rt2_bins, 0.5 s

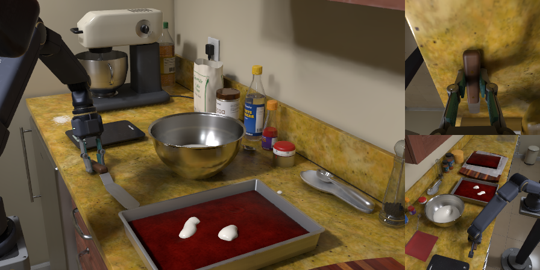R 408 356 19, 4 -29 -96, 99 13 0, 23. Camera 151 -779 563, 43 82 -37, 89 -46 1

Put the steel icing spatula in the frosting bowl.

0 133 132 176 133 129 140 255
